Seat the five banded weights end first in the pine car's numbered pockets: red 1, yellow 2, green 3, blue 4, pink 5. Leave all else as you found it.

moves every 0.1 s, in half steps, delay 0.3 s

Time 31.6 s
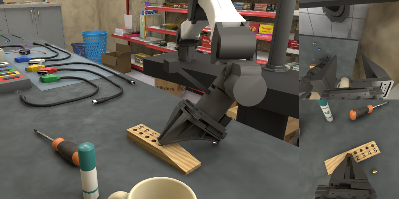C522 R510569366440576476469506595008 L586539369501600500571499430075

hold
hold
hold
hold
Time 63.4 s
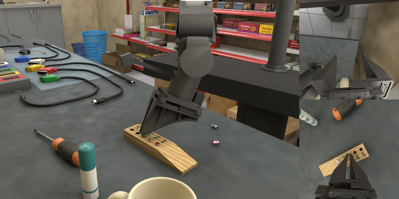C522 R500568374460588475478517596008 L586539369501600500571499430075

R505508501503504528500
R504508500503502520500
hold
hold
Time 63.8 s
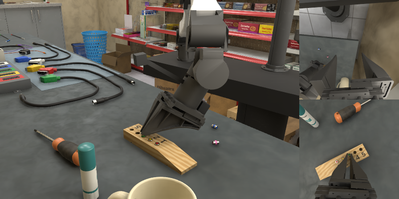C522 R501569374445581478477511597008 L586539369501600500571499430075

hold
hold
R500506500498502501509
hold
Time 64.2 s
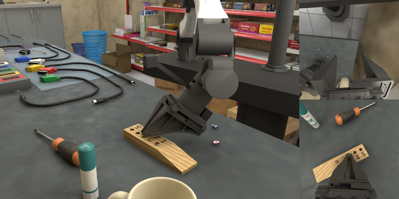C522 R501569374440577479477508597008 L586539369501600500571499430075

hold
hold
hold
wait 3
R509500504493508485500
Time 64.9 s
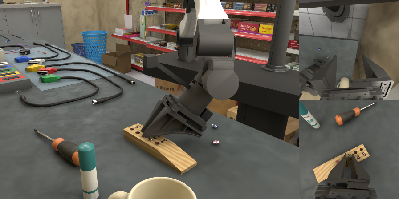C522 R501569374440577479477509597017 L586539369501600500571499430075

R519492507484516470500
R541480513474524453500
R563470518465528439509
R578470520460532431500
R586478523459536424500
R595486522458536420500
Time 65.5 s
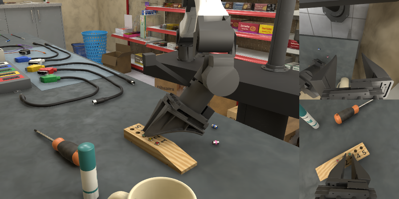C522 R503566374447581476483518597017 L586539369501600500571499430075

R600492521461538416500
R598494522464538414500
R597496521468538412500
R598496522471536410500
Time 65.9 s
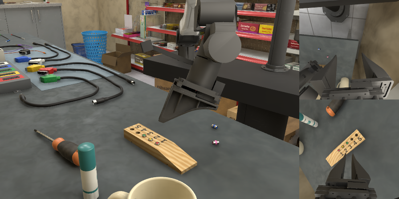C522 R513562379469589467506536593026 L586539369501600500571499430075

R601496523473534409500
R598494527478532410500
R595494526482528413500
R585496524488524418500
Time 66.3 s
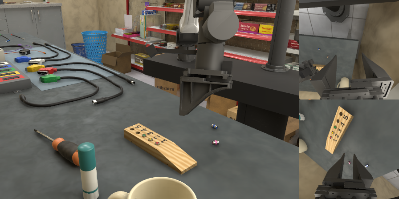C522 R526561385501591458539539583026 L586539369501600500571499430075

R570500523491520428500
R553502517495516442500
R538504512496512455500
R524502504496508467500
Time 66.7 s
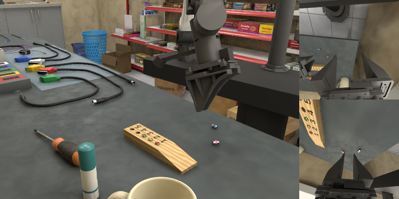C522 R535562391524585452559526576026 L586539369501600500571499430075

R515500498
R511496495
hold
hold
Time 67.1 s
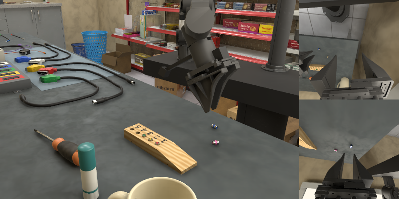C522 R539565394537579451568513572026 L586539369501600500571499430075

hold
hold
hold
R502494496
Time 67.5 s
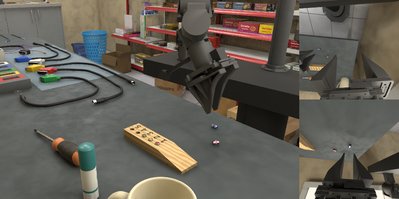C522 R540565394540577450569511572026 L586539369501600500571499430075

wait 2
R508490483488498491500
R514490473478498487500
R514504477475498482500
R512518486477498481500
R508528493
R507532496487500487500
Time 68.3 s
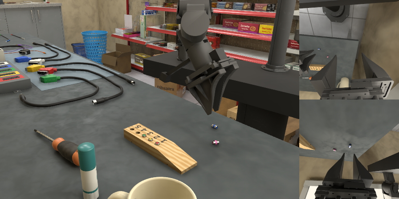C522 R541566393542574447569512572026 L586539369501600500571499430075

R507530496
R506524494494500494500
R505514492
R505508492
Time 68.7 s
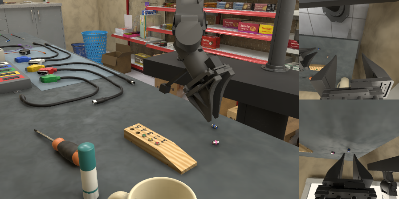C522 R541572395546569444570511571026 L586539369501600500571499430075

R504504495498500497500
hold
hold
hold
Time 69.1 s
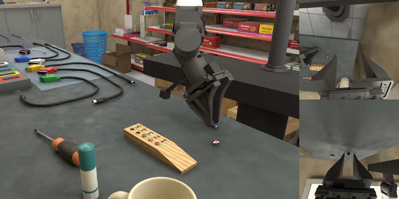C522 R541574394547568443570512571026 L586539369501600500571499430075

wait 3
R501502495499498498500
R500504493497498499495
hold
R501500495497498499495
R501500495
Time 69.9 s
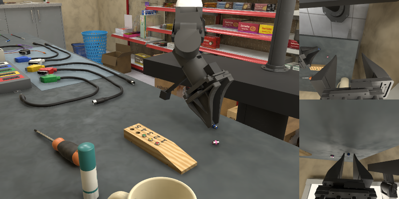C522 R541574394547568443570511571021 L586539369501600500571499430075

R501500495497498499495
hold
R501500495497498499496
hold
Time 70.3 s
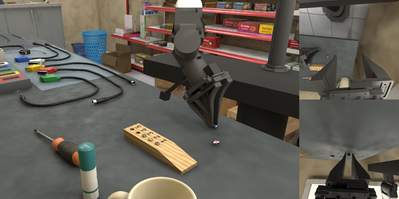C522 R542574394547568443569511571012 L586539369501600500571499430075

R501500497498498501497
hold
hold
hold
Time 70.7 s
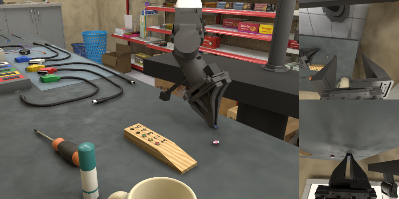C522 R542574393547567443569511571008 L586539369501600500571499430075

R498496513515514493500
R494488525530528484500
R486478523545546475500
R477472516553560468500
R469470507555568464500
R464476503558574460500
R463486504559578459500
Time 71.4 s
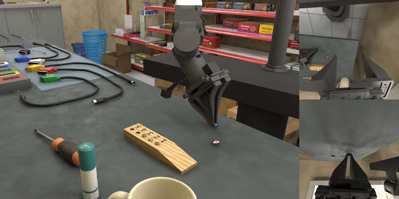C522 R541572394546569445576501565008 L586539369501600500571499430075

R462490502559580459500
R461492501558582457500
R460494499557582459500
R460498499555582460500
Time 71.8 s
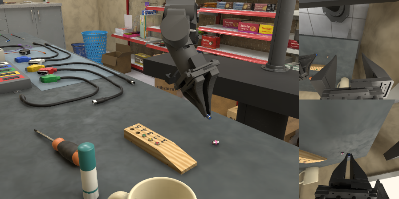C522 R534566390540573446590476536008 L586539369501600500571499430075

R460502499555584460500
R457502498553584461500
R457502498552586459500
R456502496551586460500
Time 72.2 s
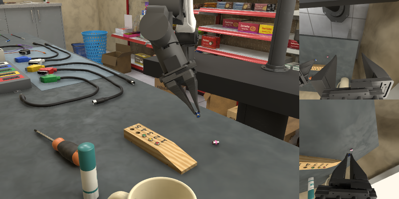C522 R526564387534579449589455490008 L586539369501600500571499430075

R457504495549588461500
R457506495550588463500
R457506495548588464500
R456506494546590465500
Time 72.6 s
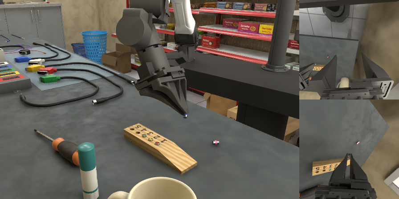C522 R519563384530583453568447450008 L586539369501600500571499430075

R457506495546590465500
R456506494545592466500
R457508491545592466500
R455508492543594467500
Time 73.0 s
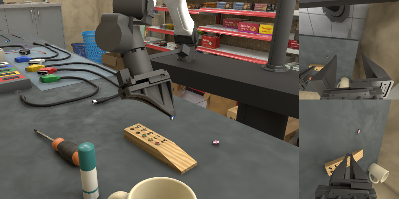C522 R513563382526586457539450423008 L586539369501600500571499430075

R456510494541594468500
R457512495541592471500
R458512493537588473500
R463514492535582476500
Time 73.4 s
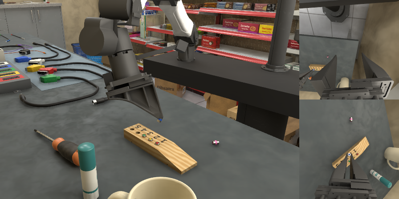C522 R505564379523590463492464407008 L586539369501600500571499430075

R467518496530572480500
R477520500525558483500
R483522503521544488500
R489518502514532492500
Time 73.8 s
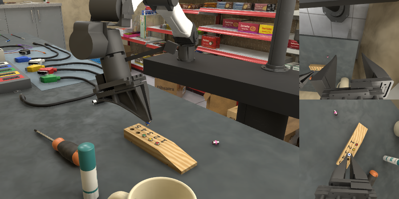C522 R500564378521592468459478412008 L586539369501600500571499430075

R493514500
hold
hold
hold
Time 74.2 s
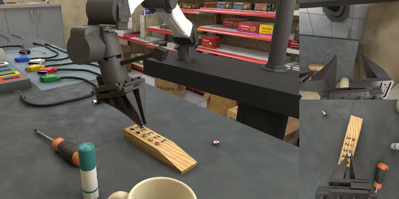C522 R498567378520594472440489421008 L586539369501600500571499430075

hold
hold
hold
hold
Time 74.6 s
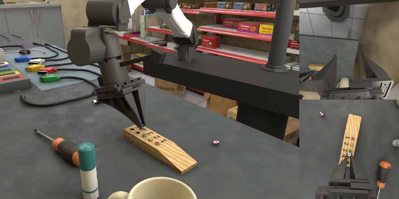C522 R498567378520594472438490422008 L586539369501600500571499430075

R492506502501500502500
R489508505499498503500
R487510506
R487512506498498501500
R490512503
R493512500
R496514500497498499500
